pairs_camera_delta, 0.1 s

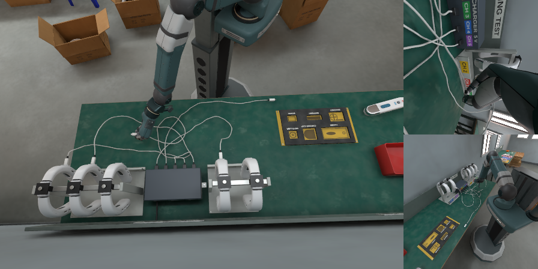R -295 -2 948, -69 22 69, -4 94 -34, 2, tips 13 35 124, 16 58 125, 7 45 62. Base. Camera 989, -3 -33 -94

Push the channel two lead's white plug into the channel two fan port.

position x=+22 y=-31 z=-28 rotation rx=-0.1 ry=+0.5 rz=-0.2 grip=-2 thumb thumb_x=+2 thumb_y=+15 thumb_z=-5 index index_x=+3 index_y=-15 index_z=-6 middle middle_x=+0 middle_y=+0 middle_z=+0
